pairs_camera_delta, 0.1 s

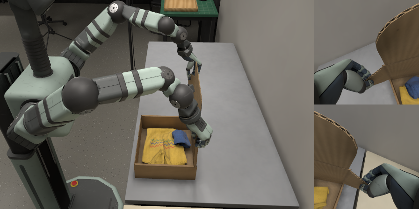R 133 111 884, -13 54 83, 85 49 -18, 1, tips 11 32 103, 17 44 104, 3 47 105, -11 49 103. L 151 -116 1173, -16 92 36, -89 3 -46, 1, tips 11 -31 103, 17 -43 103, 3 -46 105, -11 -48 103. Base. Camera 1702, 0 -78 -63

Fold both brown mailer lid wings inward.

R: position x=-7 y=-5 z=+6 rotation rx=+0.0 ry=+6.9 rz=+5.7 grip=-1 thumb thumb_x=+3 thumb_y=+9 thumb_z=-3 index index_x=+0 index_y=-3 index_z=-1 middle middle_x=+0 middle_y=-2 middle_z=-1 ring ring_x=+1 ring_y=-5 ring_z=-2 | L: position x=-8 y=+4 z=-6 rotation rx=+0.0 ry=-7.6 rz=-5.4 grip=-1 thumb thumb_x=+3 thumb_y=-9 thumb_z=-3 index index_x=+0 index_y=+0 index_z=+0 middle middle_x=+1 middle_y=+5 middle_z=-2 ring ring_x=+0 ring_y=+4 ring_z=-1 | base forward=+0 left=+0 turn_left=+0.0
